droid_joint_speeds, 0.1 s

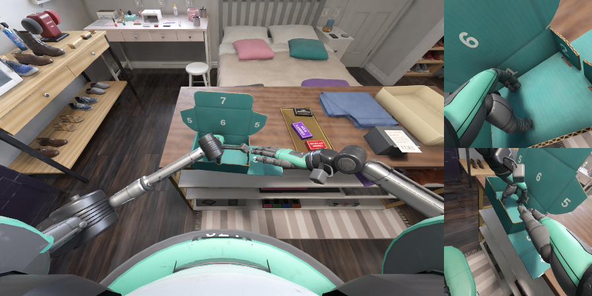R joints -18 64 -5 131 71 -48 1, 318 -172 905, -15 26 -95, 80 60 4, 30, tips 55 104 74, 27 144 97, 4 154 102, -18 145 98, -40 123 85. L joints 30 22 -58 103 3 -78 58, 448 12 837, 0 0 -100, -100 4 0, 65, tips 17 -8 124, 23 -89 125, 6 -87 125, -10 -40 65, -21 -39 59. Torso joints 328. Base. Head 0 52. Camera 94 -1 1374, 58 0 -81, 0 -100 0

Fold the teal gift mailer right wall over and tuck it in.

[-1.44, -0.76, 0.97, 0.11, -0.18, 0.41, -1.10, 0.69, 0.000, 0.000, 0.000, 0.000, 0.000, 0.000, 0.000, 0.000, 0.000, 0.000, 0.000, 0.000, 0.000, 0.000, 0.000, 0.06, 0.04, -0.12, -0.06, 0.03, 0.06, 0.11, 0.28, 0.000, 0.000, 0.000, 0.000, 0.000, 0.000, 0.000, 0.000, 0.000, 0.000, 0.000, 0.000, 0.000, 0.000, 0.000, 0.021, 0.000, 0.000, 0.00, 0.00, 0.00]
